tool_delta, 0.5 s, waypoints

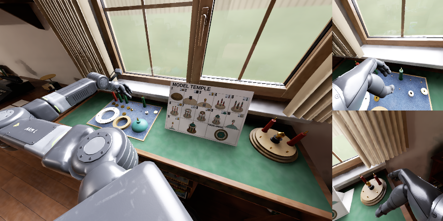R 605 383 116, -47 60 65, 83 4 56, 96, tips 15 -12 123, 21 106 124, 4 106 125, -13 107 122, -28 104 102. L -259 406 603, 44 89 10, 23 0 -97, 33, tips 15 -23 124, 24 -71 125, 6 -71 126, -10 -40 66, -21 -39 60. Base. Head 54 41. Camera 582, -3 68 73, 100 5 0

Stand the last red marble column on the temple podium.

R500500500 L410401474533500438501t500500500i500499500m500500500r500500499l500500500 B500500500
